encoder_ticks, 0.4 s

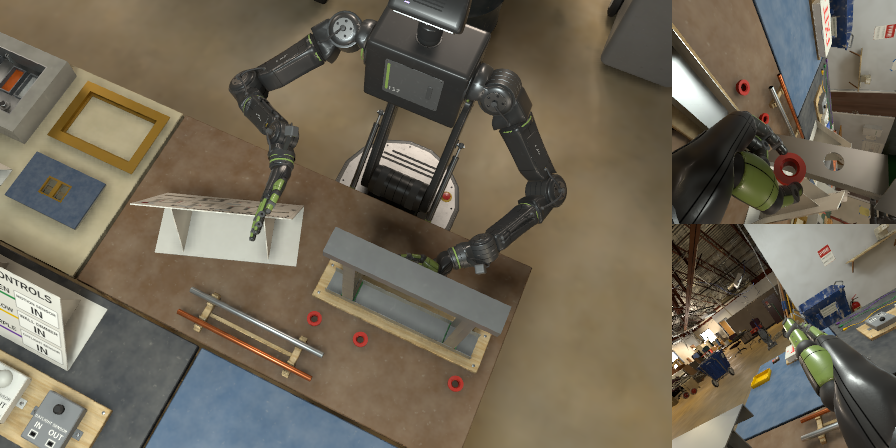R joints 60 42 -44 112 29 -46 112, 598 -89 375, 46 86 -24, 89 -42 19, 30, tips 56 104 74, 27 144 97, 4 154 102, -17 145 97, -39 121 88. L joints 22 47 -18 104 93 -38 91, 544 171 217, 24 -95 21, -77 -5 64, 23, tips 15 -20 124, 14 -71 125, 7 -45 63, -10 -42 56, -22 -42 51. Torso joints 421. Base. Camera 1039 239 1710, -33 -16 -93, -44 90 0
2726,2523,1549,3319,2381,1528,3326,30,56,104,74,27,144,97,4,154,102,-17,145,97,-39,121,88,2296,2578,1838,3231,3108,1619,3084,23,15,-20,124,14,-71,125,7,-45,63,-10,-42,56,-22,-42,51,421,0,0,2048

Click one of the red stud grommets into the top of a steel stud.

2624,2263,1574,3293,2055,1414,3510,30,56,104,74,27,144,97,4,154,102,-17,145,97,-40,122,85,2351,2519,1781,3257,2944,1668,3346,8,14,-32,122,16,-59,122,7,-45,63,-10,-43,56,-22,-42,51,421,0,0,2048
